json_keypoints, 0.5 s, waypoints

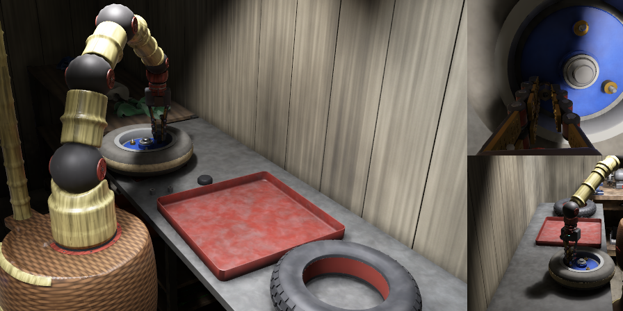R 631 351 110, -1 0 -100, -76 65 0, 16. Base. Camera -600 -960 849, 72 55 -42, 62 -78 3
{"arm": {"points": [632.1, 350.8, 229.5, 645.1, 339.1, 109.4, 617.7, 362.7, 109.6]}, "base": [0.0, 0.0, 0.000]}

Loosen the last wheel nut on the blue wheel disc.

{"arm": {"points": [634.3, 350.7, 229.6, 643.8, 352.7, 109.6, 624.3, 347.7, 109.6]}}
